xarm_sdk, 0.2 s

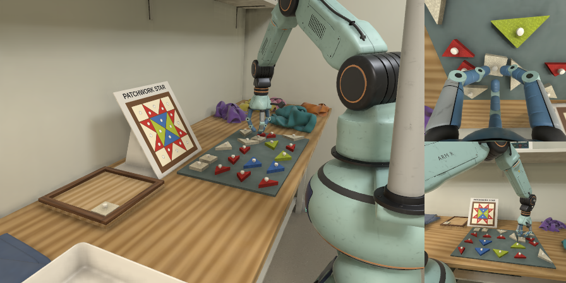R 371 -431 59, -1 1 -100, 50 87 0, 22, tips 0 -19 146, 16 9 147, -17 10 147. Base. Camera 16 740 419, 42 -85 -33, -90 -44 1
arm.set_servo_cartesian([371.5, -430.9, 59.5, 179.7, -0.5, 150.3])
arm.set_gripper_position(133)
arm.move_thumb(0.0, -19.3, 146.4)
arm.move_index(16.4, 9.2, 146.9)
arm.move_middle(-16.6, 9.6, 146.5)
base.move(0.0, 0.0, 0.0)

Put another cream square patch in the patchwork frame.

arm.set_servo_cartesian([372.8, -431.3, 44.5, 179.8, -0.5, 150.2])
arm.move_thumb(0.0, -19.1, 145.8)
arm.move_index(16.3, 9.2, 146.9)
arm.move_middle(-16.3, 9.9, 146.1)
